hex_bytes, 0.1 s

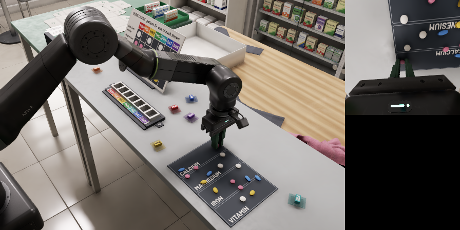R 136 711 720, 0 100 0, -78 0 -62, 13. Base. Camera 729, 0 64 77, 100 1 0

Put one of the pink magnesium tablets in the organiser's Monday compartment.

7F780978D800800800E92800800800
